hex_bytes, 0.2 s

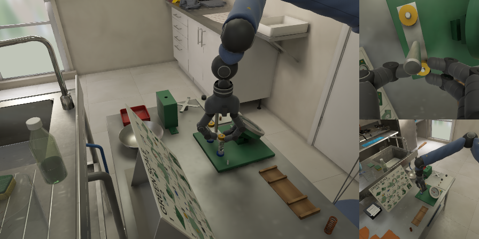R 123 559 716, 0 100 0, 100 0 3, 20, tips 0 -21 158, 15 22 161, -15 22 161. Base. Camera 650, -2 55 83, 100 3 0

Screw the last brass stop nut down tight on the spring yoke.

86A84080C8057FA7DFE0F8008008008008008008008008007FF7FE7FA
